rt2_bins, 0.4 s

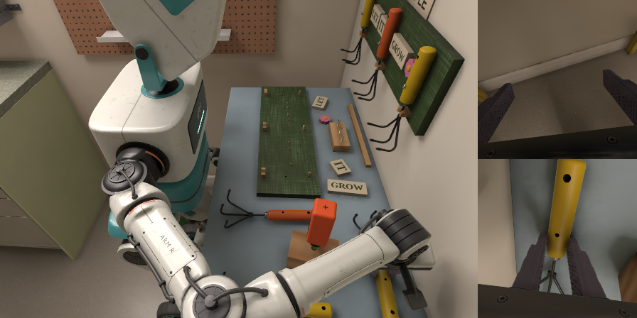R 585 -292 884, 22 20 -96, -98 5 -21, 29. L 320 147 546, 68 -23 -69, -24 -97 8, 128. Base. Camera 317 -593 1545, -9 69 -71, 100 8 -5

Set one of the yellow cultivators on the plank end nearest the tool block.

0 121 137 177 122 131 163 254 128 128 128 128 128 128 0 128 128 128
